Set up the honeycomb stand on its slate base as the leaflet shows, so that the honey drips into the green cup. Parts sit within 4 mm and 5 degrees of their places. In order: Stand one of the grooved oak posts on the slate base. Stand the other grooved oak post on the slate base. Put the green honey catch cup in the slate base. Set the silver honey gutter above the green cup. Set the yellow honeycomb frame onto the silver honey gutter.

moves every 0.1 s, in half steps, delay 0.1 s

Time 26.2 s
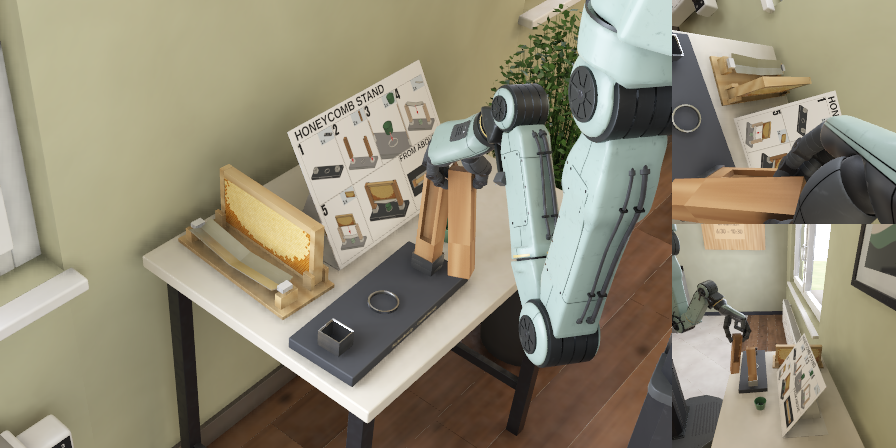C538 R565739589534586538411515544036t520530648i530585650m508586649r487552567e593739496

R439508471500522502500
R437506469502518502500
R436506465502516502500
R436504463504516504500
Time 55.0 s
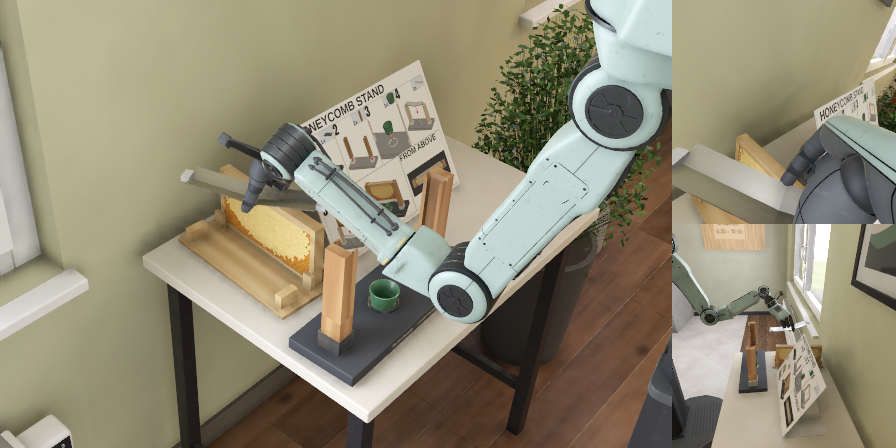C538 R477750593463592515527495596033t519520649i520590650m508554575r487552567e562732513

R571446478500454500500
R577454478500454500500
R583462479500454500500
R589468482498454500500
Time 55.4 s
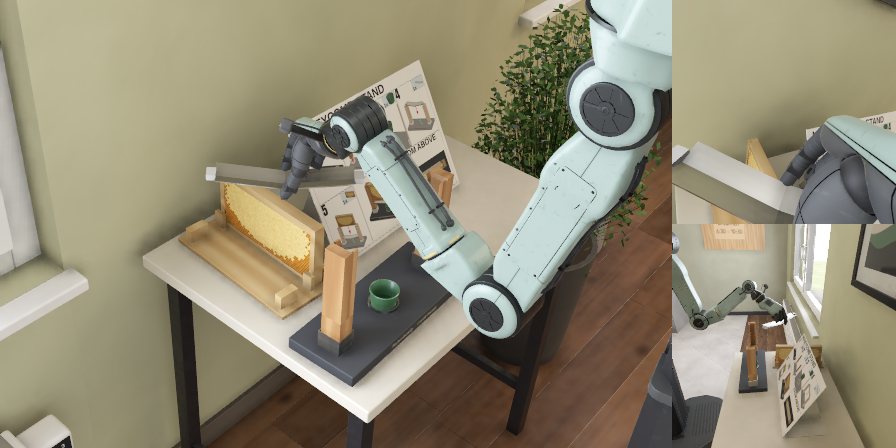C538 R494737587460592500488494599033t519520649i520590650m508554575r487552567e579737509

R588476484498456500500
R588486488498460500500
R586492489498460498500
R586502489498460498500
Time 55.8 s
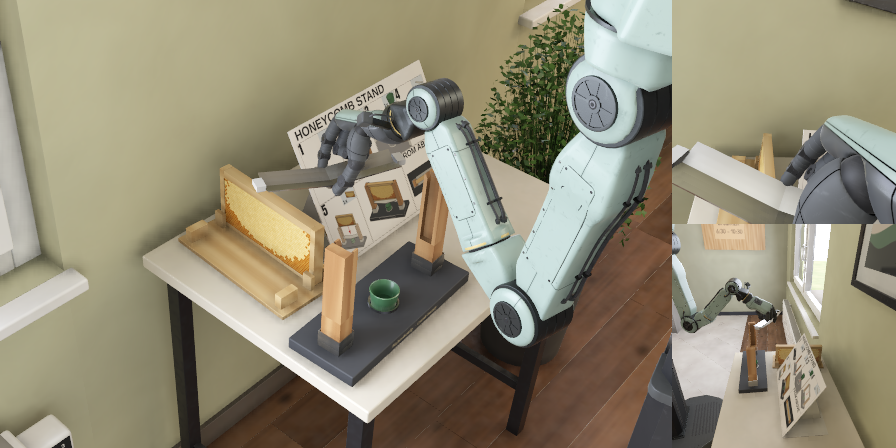C538 R512732583462592489460494591033t519520649i520590650m508554575r487552567e585738508

R586512489498460500500
R580526491496462500500
R571540494496464498500
R549544495498472498500
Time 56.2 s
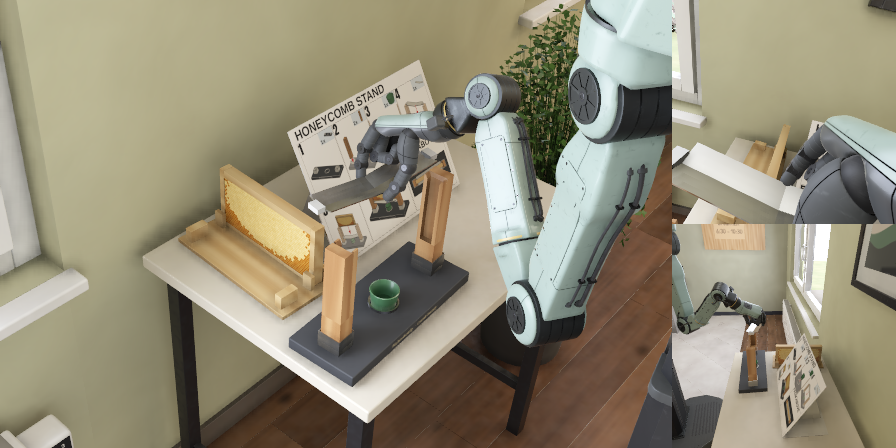C538 R532736580468592477431494573033t519520649i520590650m508554575r487552567e591738507

R522538498498482500500
R506524501
R500510500498498498500
R500502500
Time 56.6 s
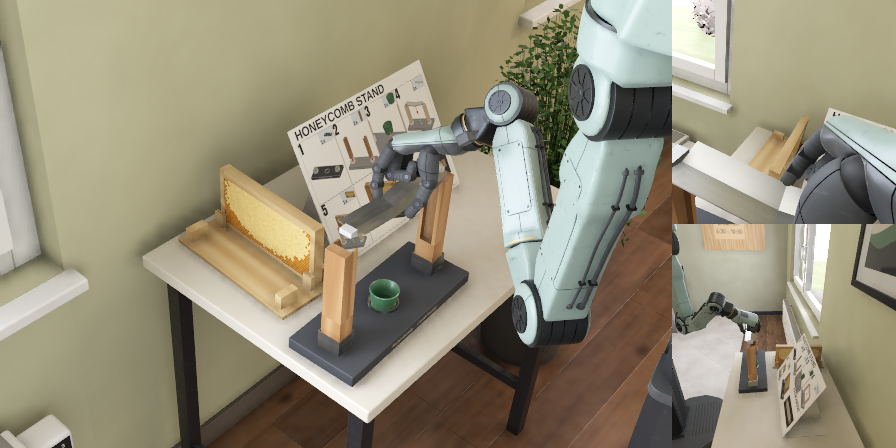C538 R537742579471592473423495564033t519520649i520590650m508554575r487552567e592738507

hold
hold
R500506500502500498500
R500514498504500496500
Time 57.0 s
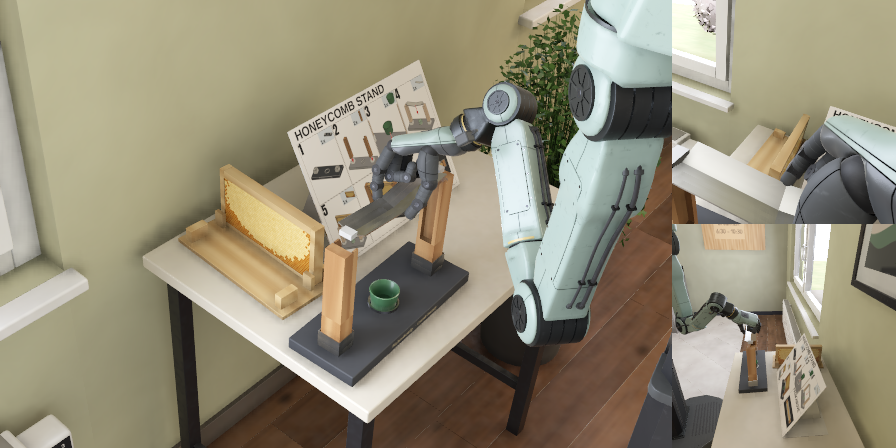C538 R537743579472592473423496564033t519520649i520590650m508554575r487552567e592738507

R500518498
R500516500
R500516500
R500520500
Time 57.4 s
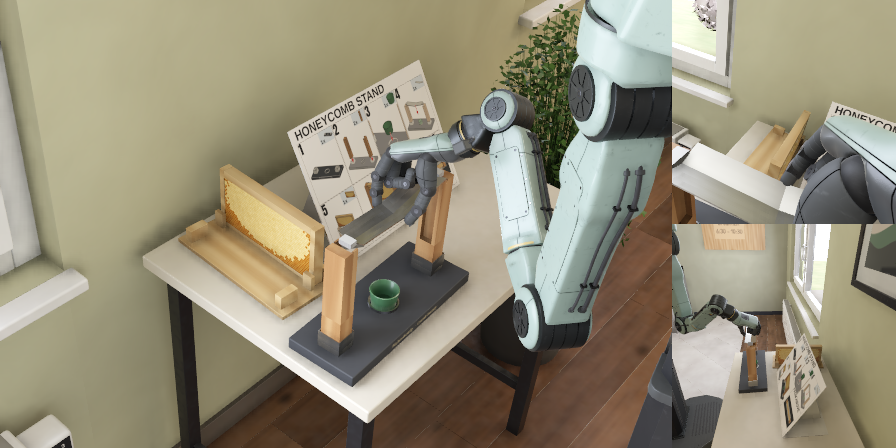C538 R537746579473593474423496564033t519520649i520590650m508554575r487552567e592739504

R500530500
R500542500502500500500
R500556500
R500570498
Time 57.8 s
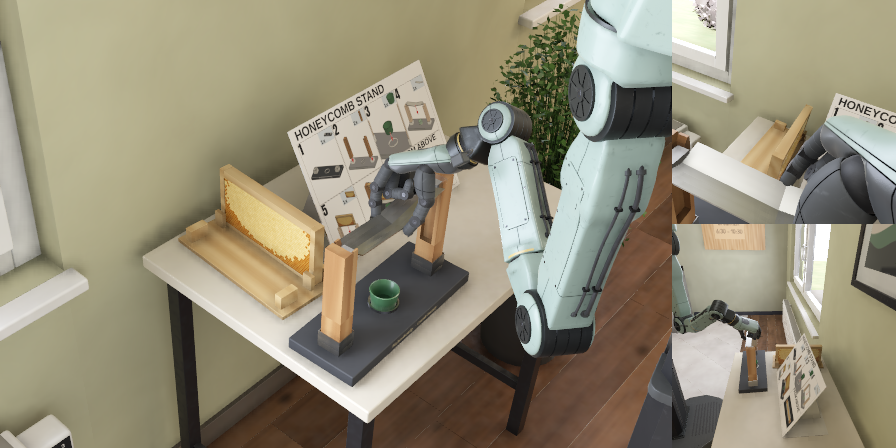C538 R537753579473593475423495564033t519520649i520590650m508554575r487552567e593739501

R500578500
R500580500
R500572500
R500562500
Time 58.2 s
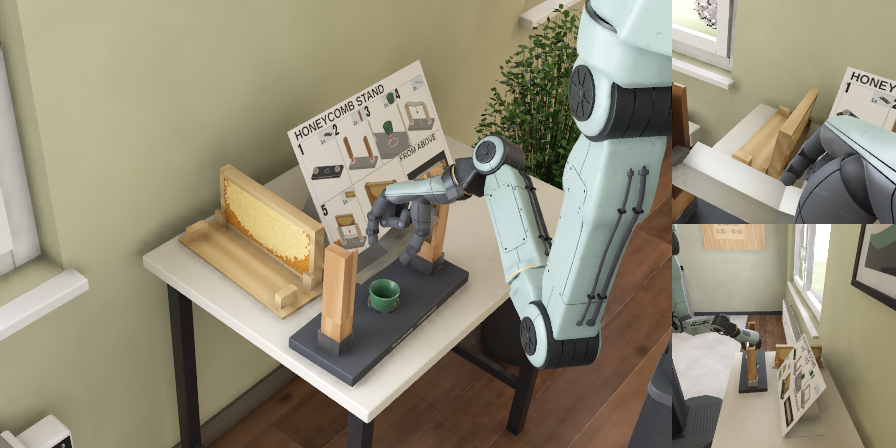C538 R537770579473593475423495563033t519520649i520590650m508554575r487552567e594739495

R502548498
R502534498
R500522500
R500514500
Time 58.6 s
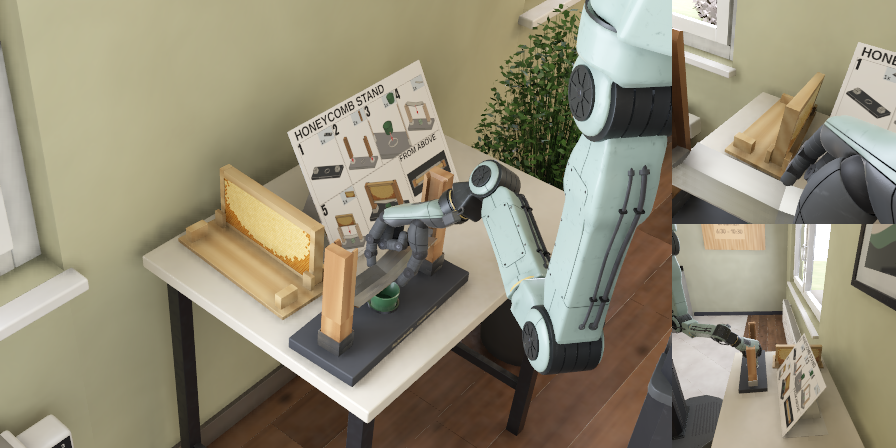C538 R537783579473593475423495564033t519520649i520590650m508554575r487552567e594739493

R500506500
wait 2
R500500500t501506499i500494499
Rt500502500i500498500
Rt500499500i500501500
hold
Rt500499500i500501500
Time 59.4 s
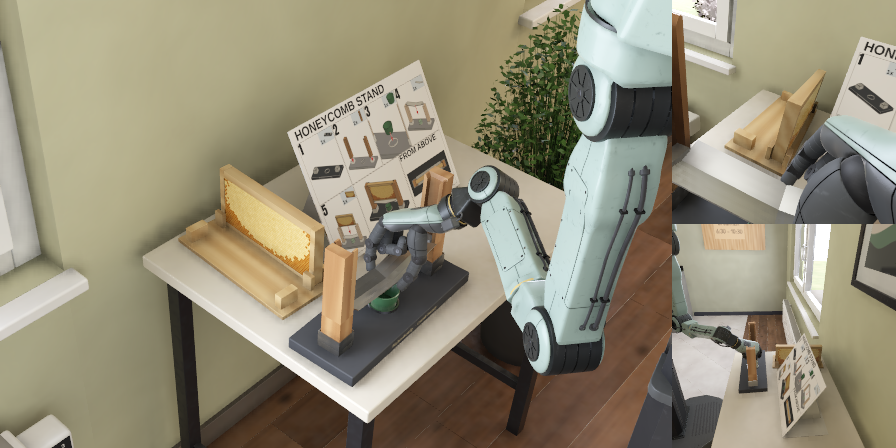C538 R537784579473593475423495564035t519519649i520592650m508554575r487552567e594739493

Rt500499500i500501500
Rt500496500i500503500
Rt500495500i500506500m500499505r500498504
Rm500499507r500498506
Rt500499500m500500507r500499506
Rm500500507r500499507
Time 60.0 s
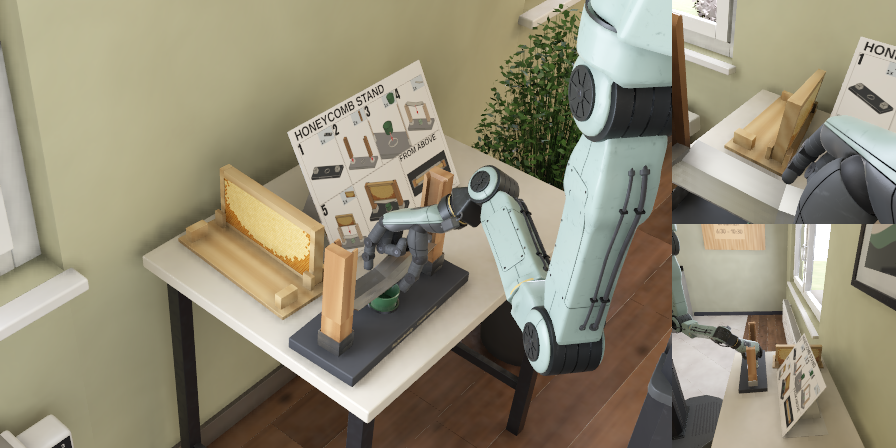C538 R537784579473593475423495564042t519514649i519597650m508553580r487550571e594739493

Rm500500506r500499506
Rm500499505r500498505
hold
hold
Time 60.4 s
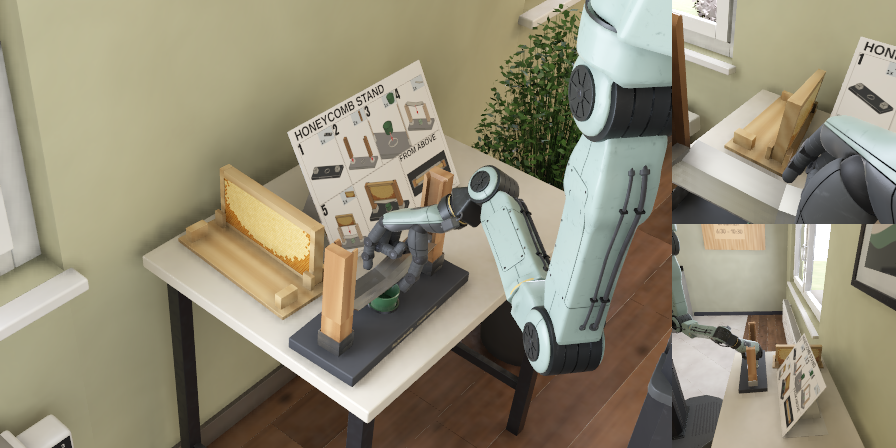C538 R537784579473593475423495564042t519514649i519598650m508552589r487548579e594739493

R500498500m500500501
R500490500e500488502
R500474500e500472502
R500458500e500462502
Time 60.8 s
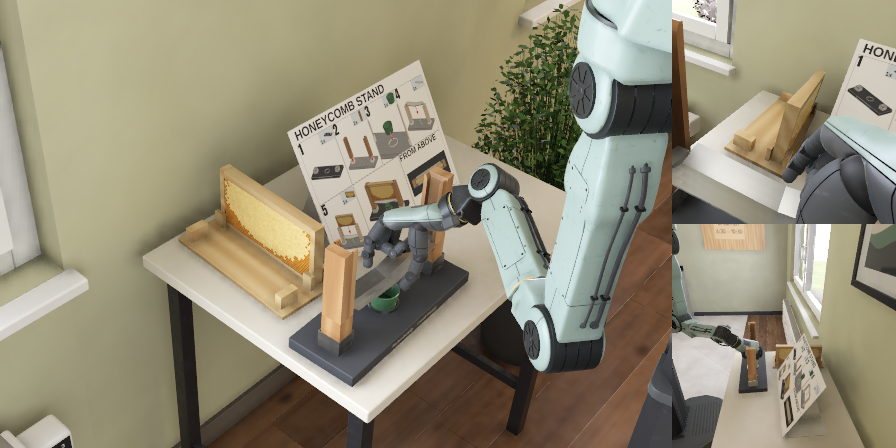C538 R537782579473593475423495564042t519514649i519598650m508552590r487548580e594738493

R500450500e500460502
R500452500e500460502
R500458500e500460500
R500460500e500460500
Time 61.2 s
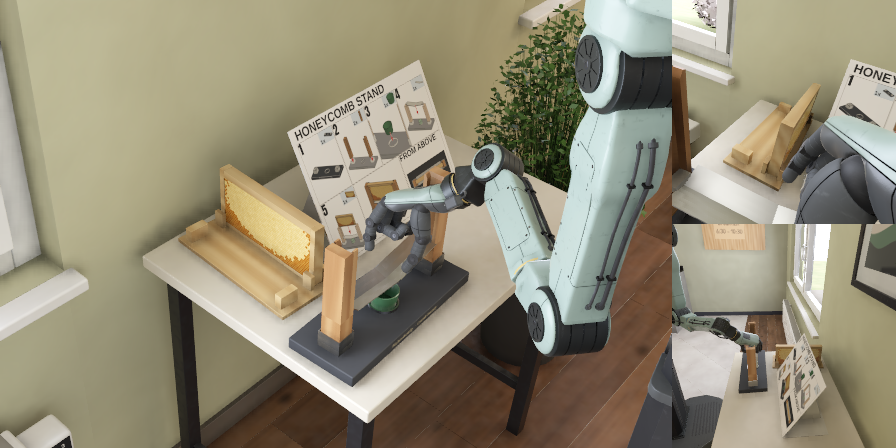C538 R537771579473593475423495564042t519514649i519598650m508552590r487548580e594729493

R500468500e500460500
R500484500e500470500
hold
hold
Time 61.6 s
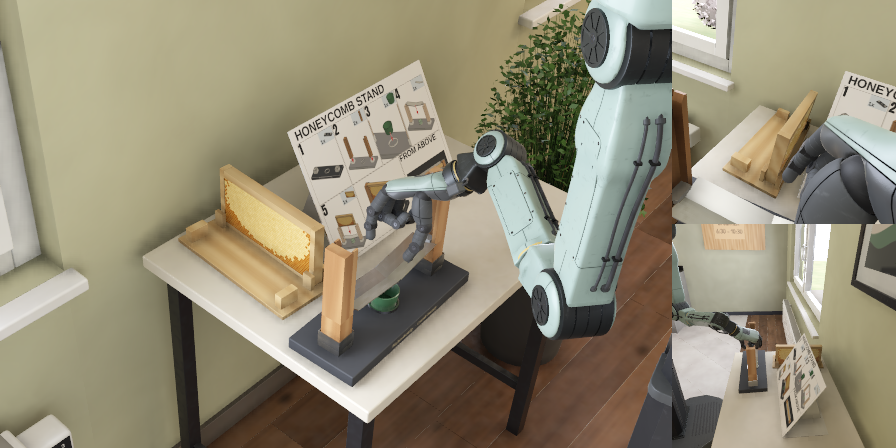C538 R537766579473593475423495564042t519514649i519598650m508552590r487548580e594721493

hold
hold
R487490511502510502500t500501500
R471480523502524502500t500505500i500496500
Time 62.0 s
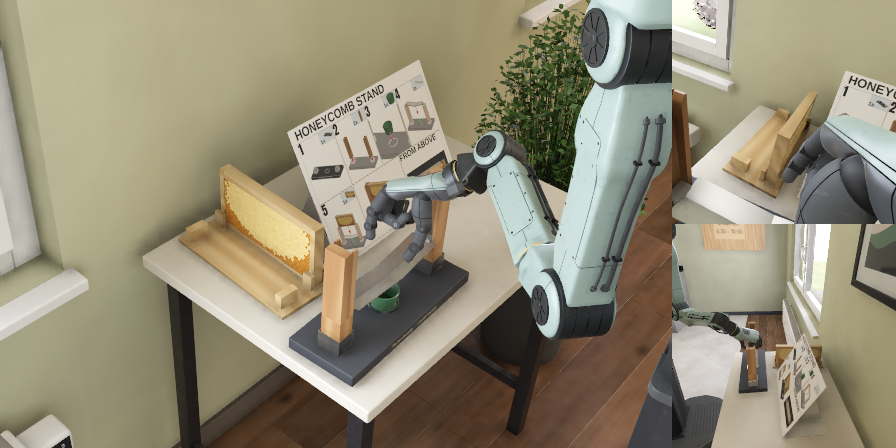C538 R537766579473593476424495565042t519514649i519598650m508552590r487548580e594721493

R456472535504534502500t500508500i500493500
R443466542508540505500t500510500i500490500
R441466542508540505500t500510500
R445470538508538503500t500502500i500496499m500500499r500500499
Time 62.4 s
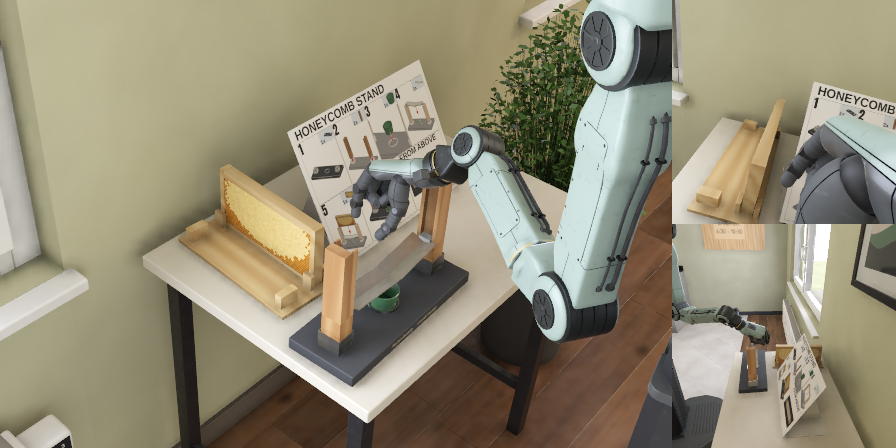C538 R526759588466593487444491582029t519523649i520590650m508552590r487548580e594721493

R450474535508536503500t501498500i500498500m500501500r500501500
R454478529506534503500t501500500i500496500m500500501
R457482525506532503500t501500500i499500500m500500501r500500501
R459484526506532501500t500506499i500495499m500500499r500500499
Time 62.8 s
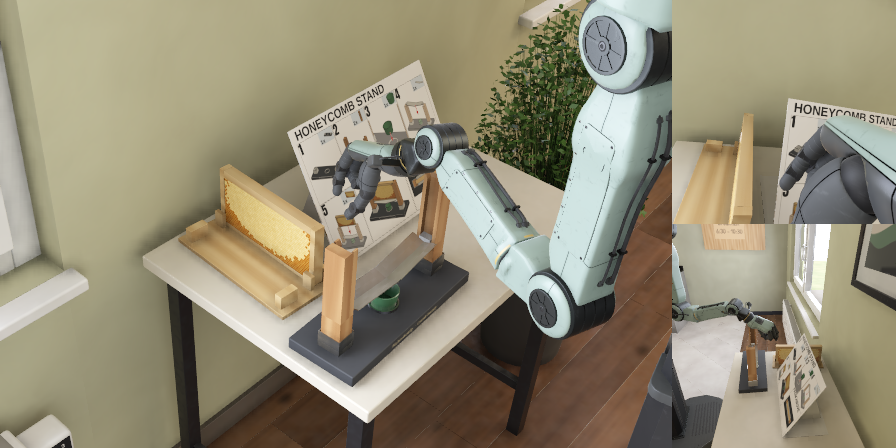C538 R514754597462593502471486595025t520525649i520586650m508552590r487549580e593721496

R459488526504532498500t500501500i500498500m500500499r500499500
R459490524504532500500i500500501m500500501
R457490523502534500500t500503500i500497500m500500499r500500499
R457494521500536498500t499500500i500499500m500500501r500501500
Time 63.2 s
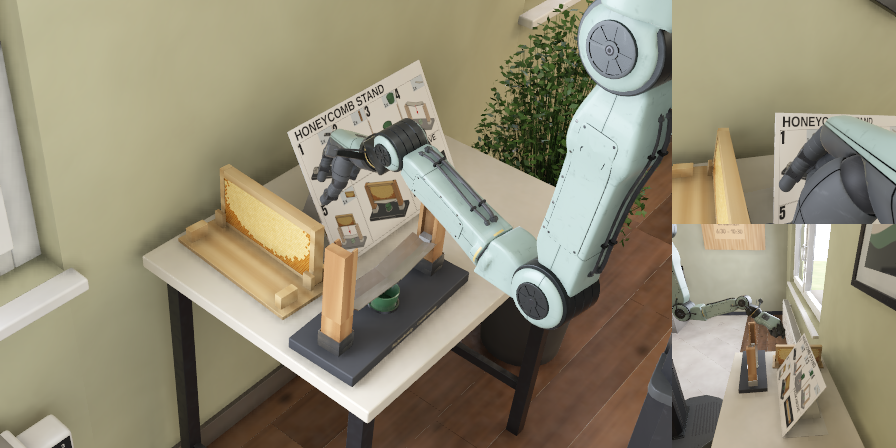C538 R505751603465593513495484599022t520527648i520585650m508552589r487548579e587721503

R455498523500540498500t500501500
R451504525498544498500m500500501r500500501
R449510525496546498500
R449514525494548499500
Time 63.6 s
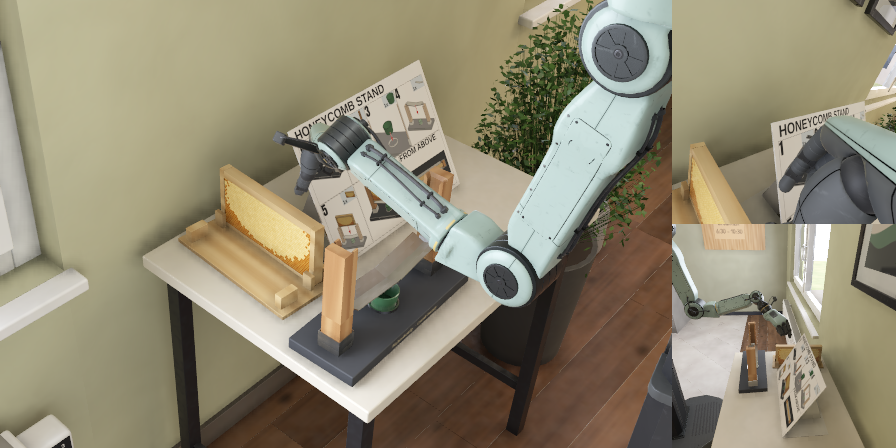C538 R496752608471593522524485596021t520528648i520584650m508552590r487549580e577719509

R455520523494546499500
R460526520494544499500
R466528516494540501500
R472528515494536501500
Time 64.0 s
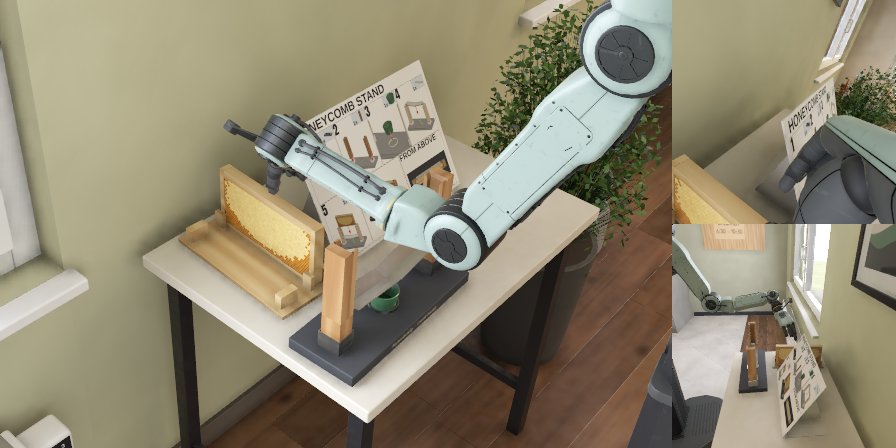C538 R486758613480594527559490580021t520528648i520584650m508552590r487548580e554709522

R481524512496528502500
R491516507498518500500
R498508502498508500500
R500502500500502500500
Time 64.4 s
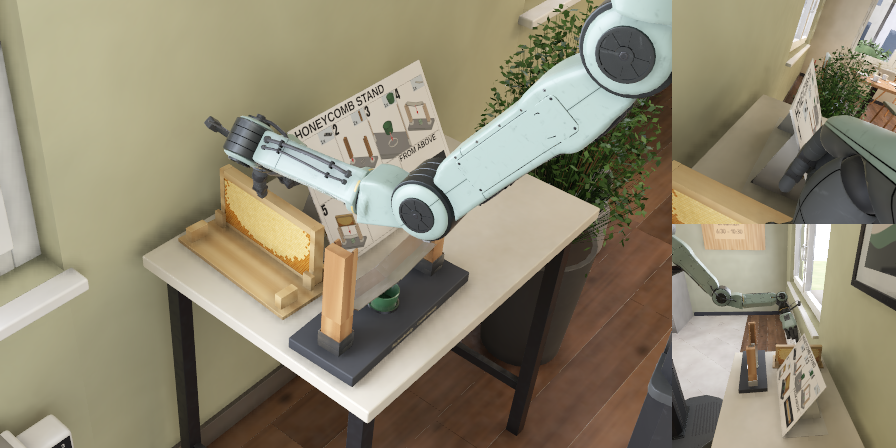C538 R483762615484595528570491571021t520528648i520584650m508552590r487548580e545703527

hold
hold
R500502500
R498516504
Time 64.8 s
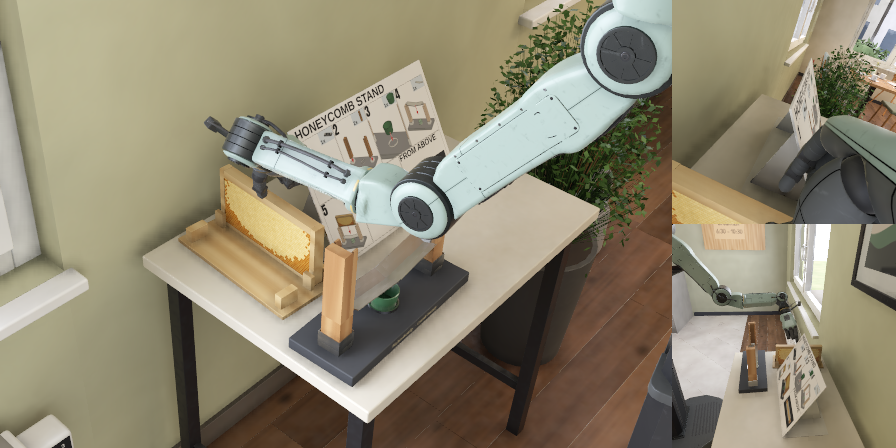C538 R483762615484595528570491571021t520528648i520584650m508552590r487548580e545703527

R495530509
R492538513
R492542513t500501500i500498500
R495530509t500502500i500497499
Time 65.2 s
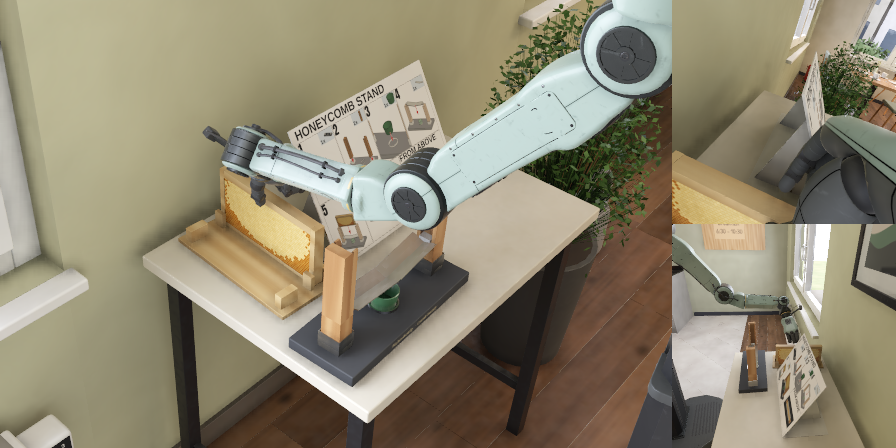C538 R482769617484595528570491571021t520528648i520584650m508552590r487548580e542700529

R498516504t500506499i501493498m500500497r500500498
R500506500t500501500i500499500m500501500r499500500
Rt500501500i500498500m500501500r500500499
Rt500504499i500496499m500500497r500500497
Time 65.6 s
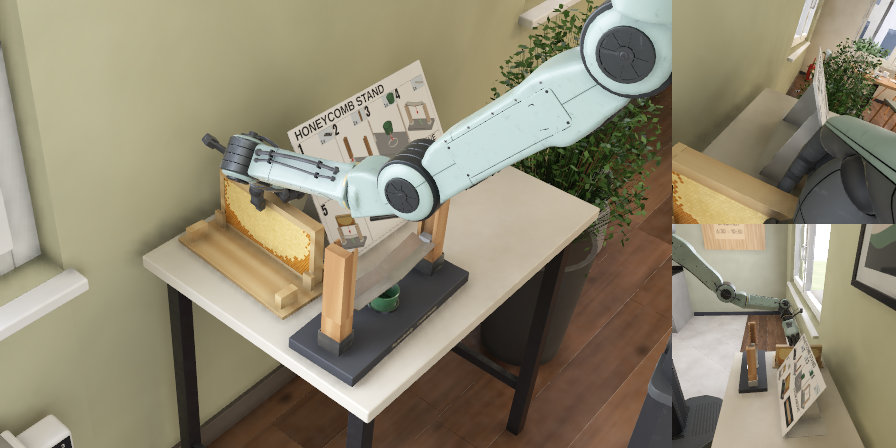C538 R481773618484595528570491571016t520531648i520580650m508553588r486548579e540698531

Rt500499500i500502500m500500501r500500501
Rt500499501i500502501r500500502
Rt500502501i500499501
Rt500507501i501493501
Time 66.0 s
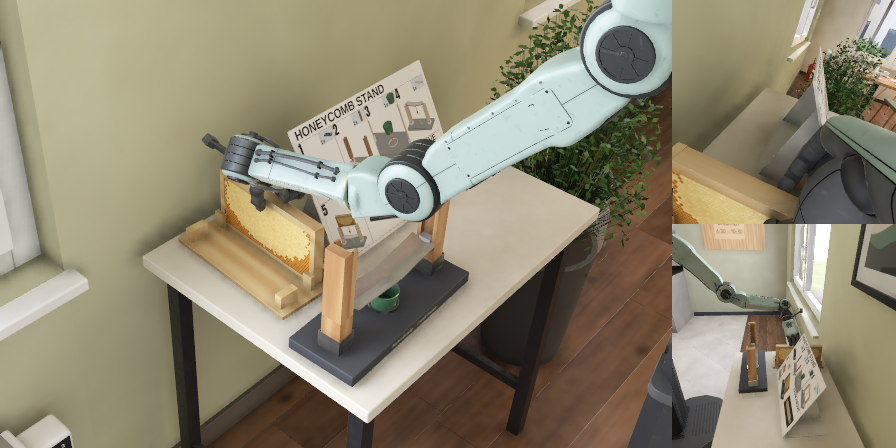C538 R481773618484595528570491571016t520531649i521581650m508553589r486548579e540698531

Rt500505500
Rt499500500i500495500
Rt500507498i500493498
Rt502520494i503482494m500500497r500500497
Rt503531489i505473489m500499496r500500496
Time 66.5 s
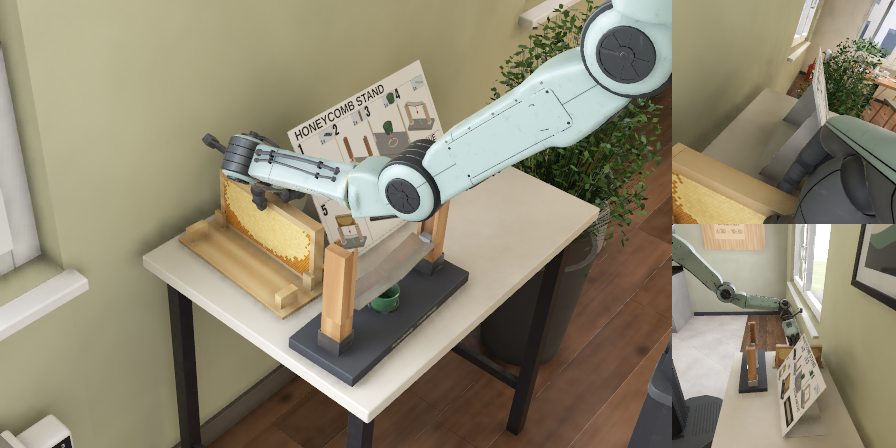C538 R481773618484595528570491571010t520535649i521575651m508553589r486549580e540698531

R500496500t503532488i505470487
R500484500t503532488i505470487m500500496r500500497
R498466502500500500500m500500496r500500497
R498446502t502533488m500500496r500500497
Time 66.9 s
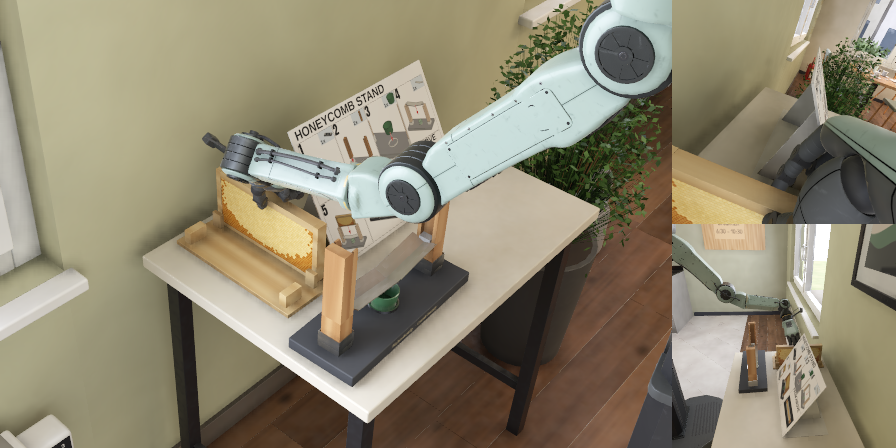C538 R481771618484595528571491570007t519537649i525574650m508552584r487549575e540698531

R500430500m500500496r500501497
R502440498t508532488i504471488m500500496r500501497
R502462498
R500482498t507530489i501472488m500501497r500501497
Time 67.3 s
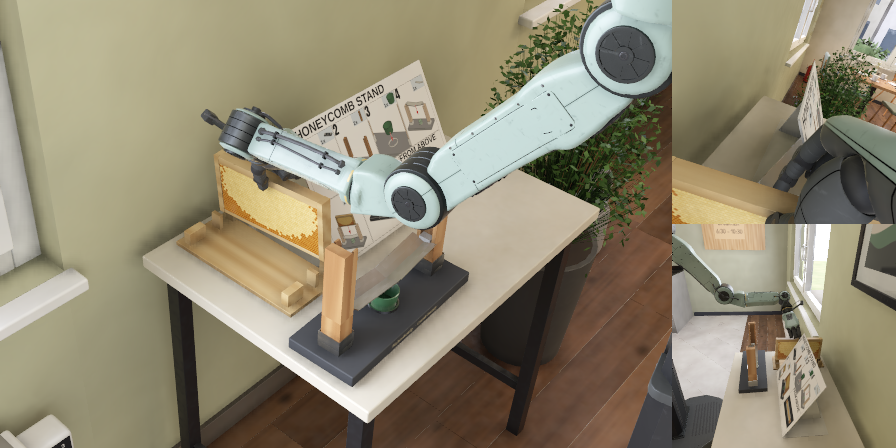C538 R481760618484595528570491570007t519537649i529573651m508552579r486550571e542700530

R498490500t507528490
Rt512526491m500501498r500501498
Rt515526491i500474489m500501499r500501499
Ri501476490r500501499
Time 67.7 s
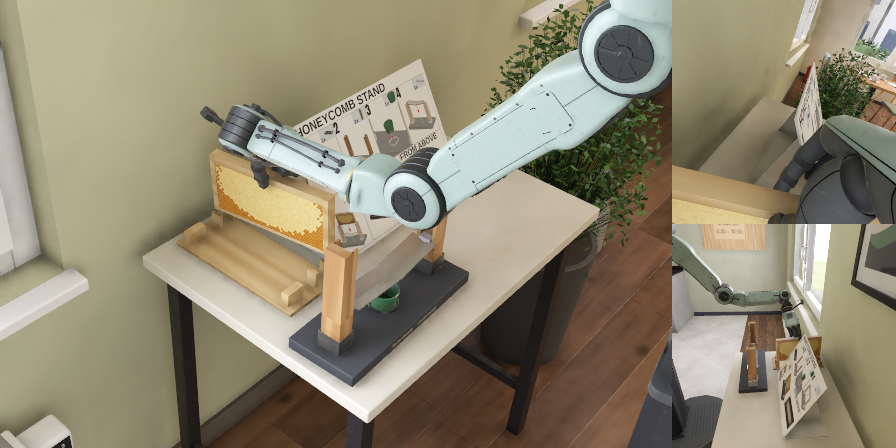C538 R481759618484595528570491571008t517537649i524574650m508554576r486551568e543700530

Rt508527491i501477491
R502486498500498500500
R502474498500494500500t503528490
R507460495500488502500t501528490
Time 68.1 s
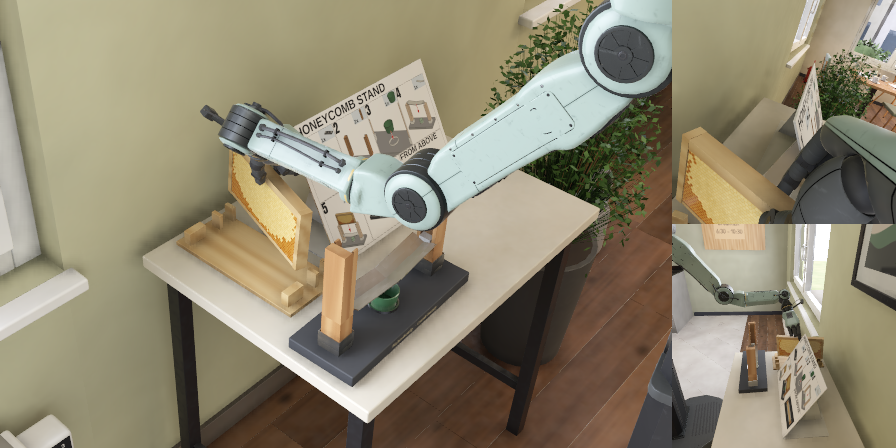C538 R481758618484595527569491571009t525536649i521574650m508554576r486552567e543701529

R515446488500480502500t501529490i504475491
R522440484500474502500t502529489i505474490
R524438481500472502500t502529490
R526438481502470502500t501528490
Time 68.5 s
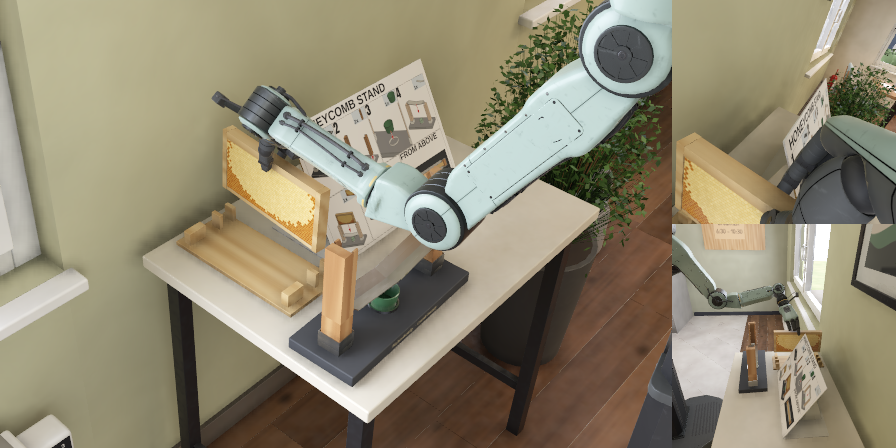C538 R484747616479595524557492582008t524537649i522575650m508554576r486552567e551706525

R530434479500466502500t501527490
R533430475500462502500
R537426474500460502500
R542424470500458502500
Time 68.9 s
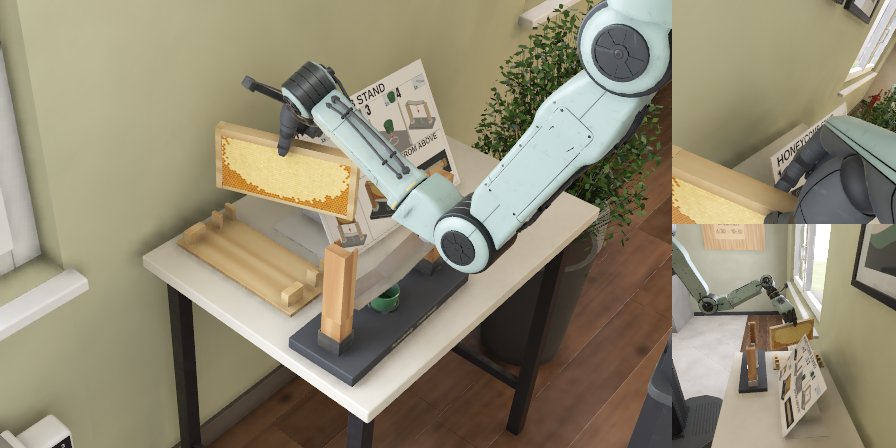C538 R491733610472595517532493594008t520537649i523575651m508554576r486552567e562713520

R546424469498454502500t506526491i502474490
R550428467498454502500
R554432466498454502500
R560438464498454502500
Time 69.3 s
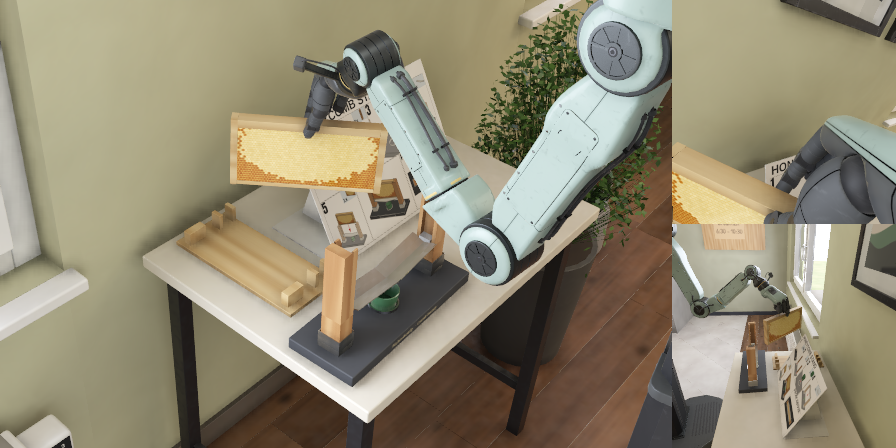C538 R501718603468594505498494600008t520537649i522575650m508554576r486552567e571716518

R565446459498454502500
R571454456496452500500
R578466452496452500500
R584476449496454500500
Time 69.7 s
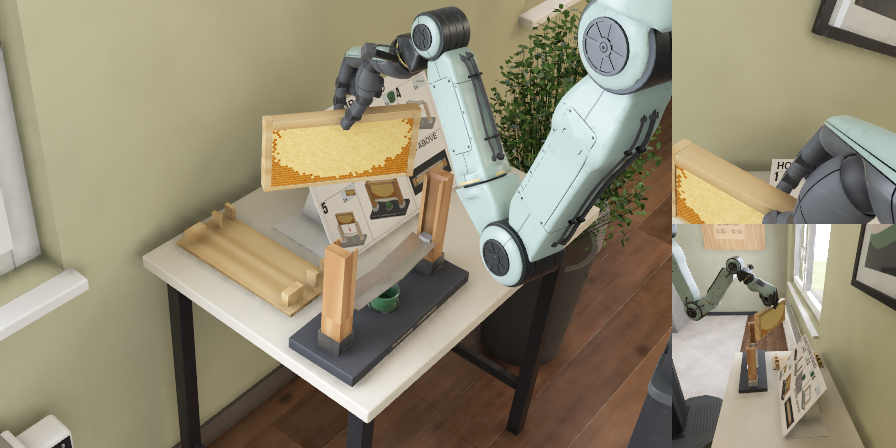C538 R516708593468594493463495593008t521537649i521575650m508554576r486552567e579717518

R584488447496456498500
R578502450496460498500
R561510460496466500500
R537512476496476500500
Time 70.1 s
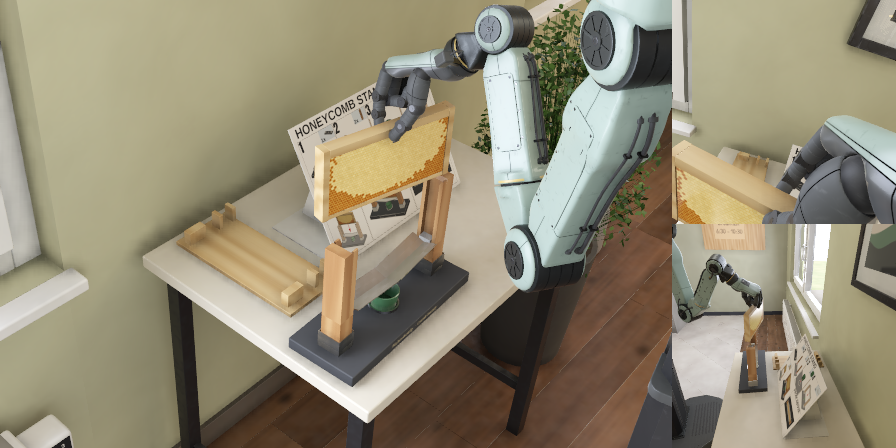C538 R534707581473595483436496576008t521537649i521575650m508554576r486552567e587719516

R515508492496486500500
R504502498
hold
hold
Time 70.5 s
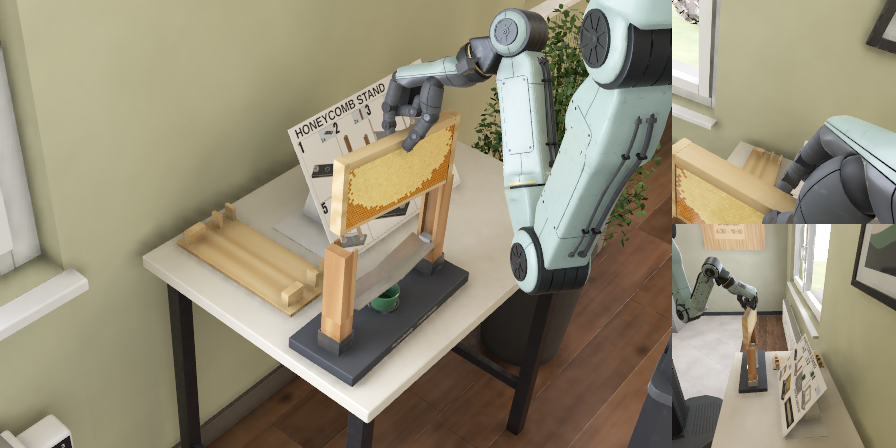C538 R537709579475594479429497570008t521537649i521575650m508554576r486552567e589719514

hold
hold
hold
R500496500500498500500
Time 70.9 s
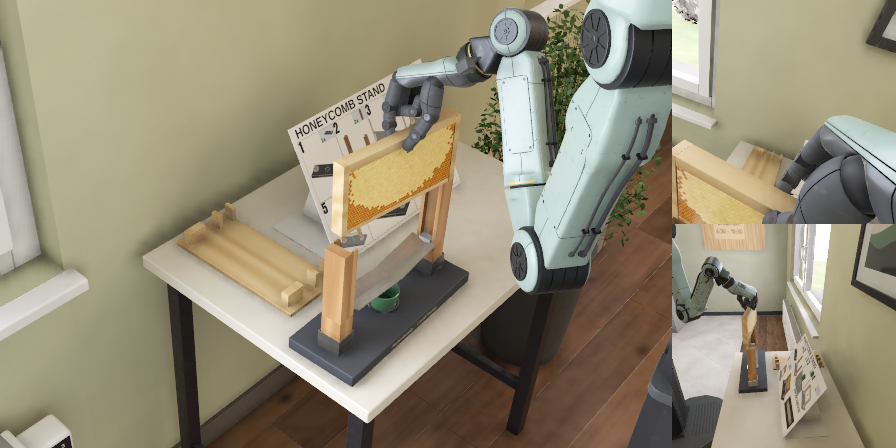C538 R537709579475594479429497570008t521537649i521575650m508554576r486552567e589719515

R500496500502496500500
R502496500502494500500
R502496498502492500500
R502496498502490502500t503526491i504475490
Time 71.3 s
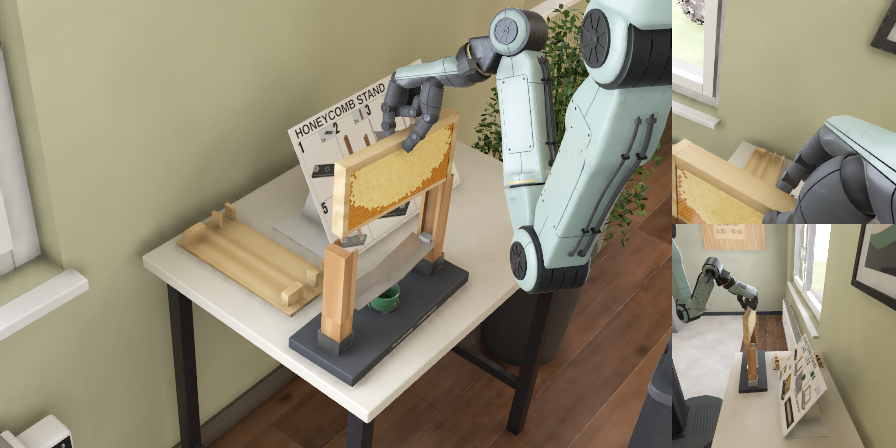C538 R537710579476595479426496568008t521537649i521575650m508554576r486552567e589719515

R502498500502488502500
R502498500502488500500
R502496498502490500500
R502496498502494502500
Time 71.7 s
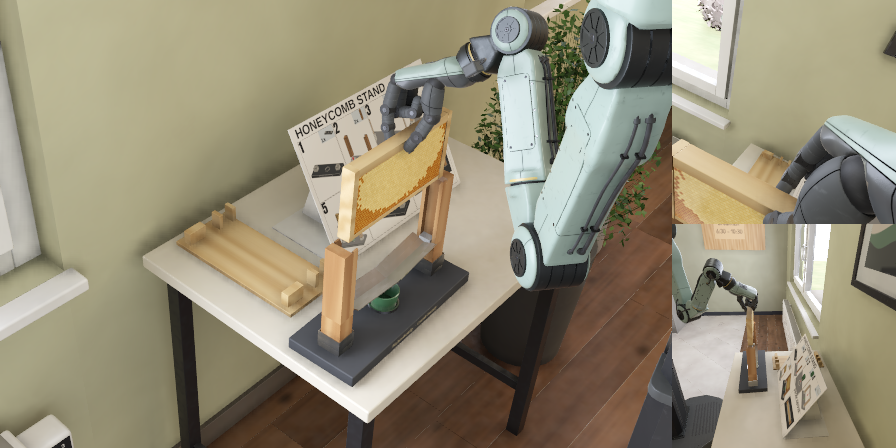C538 R537710579477595478421494561008t520537649i522575650m508554576r486552567e590719516

R500496500500496502500
R500496500500498500500
hold
hold
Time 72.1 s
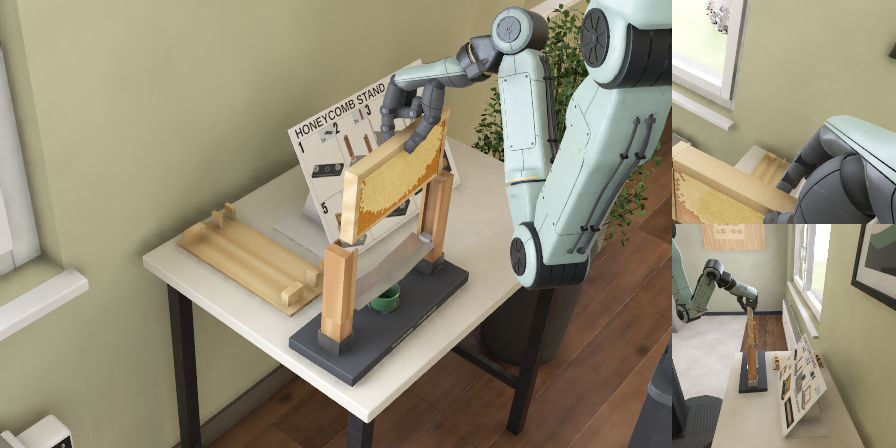C538 R537710579477595478419494559008t520537649i522575650m508554576r486552567e590719517

hold
R502496498500502500500
Rt504527491i504474490
R502498498500504500500
